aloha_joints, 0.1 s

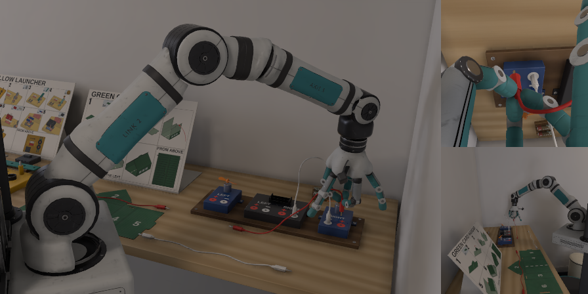R joints -1 38 75 6 64 -82, 708 40 129, 4 10 -99, 16 98 10, 6, tips 0 -10 133, 95 -31 143, 8 10 133, -6 9 132, -89 -29 145. Torso joints 544. Base. Camera 42 -788 617, 36 87 -33, 93 -37 3
[-0.023, 0.668, 1.308, 0.109, 1.124, -1.427, 0.04, 0.000, -0.010, 0.133, 0.095, -0.031, 0.143, 0.008, 0.010, 0.133, -0.006, 0.009, 0.132, -0.089, -0.029, 0.145, 0.544, 0.000, 0.000, 0.000]

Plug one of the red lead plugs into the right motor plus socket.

[-0.053, 0.740, 1.205, 0.103, 1.163, -1.159, 0.00, 0.000, 0.003, 0.122, 0.100, -0.032, 0.139, -0.001, -0.001, 0.123, 0.001, -0.001, 0.123, -0.090, -0.029, 0.145, 0.544, 0.000, 0.000, 0.000]
